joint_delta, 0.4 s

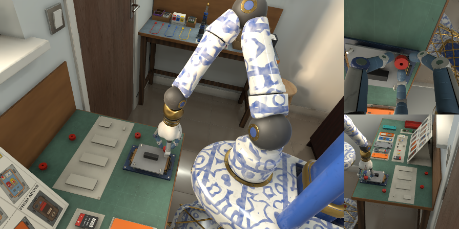R joints 54 41 54 140 -70 34 -113, 351 -27 49, 0 0 -100, -99 15 0, 34, tips 0 -25 146, 21 12 146, -22 12 146. Torso joints 542. Base. Camera 213 526 737, 18 -72 -66, -93 -35 13

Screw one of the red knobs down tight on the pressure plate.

R495500498497510503516491t500504500i496498500m504498500 B500500500
